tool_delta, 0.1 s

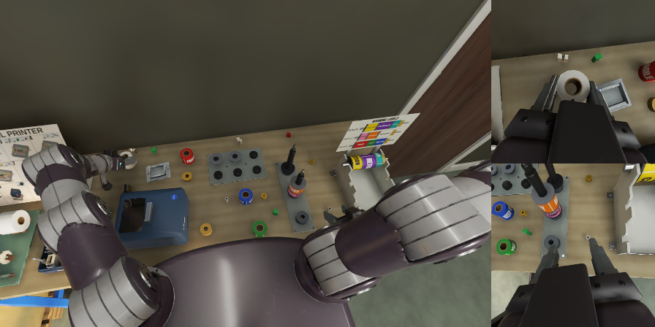R 307 769 286, -22 75 63, 94 0 33, 59. L -497 821 541, 11 75 65, 99 1 -17, 55. Base. Camera 902, 0 85 53, 100 0 0

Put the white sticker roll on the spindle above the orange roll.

R500500500500500500500 L519546478492500508494 B500500500
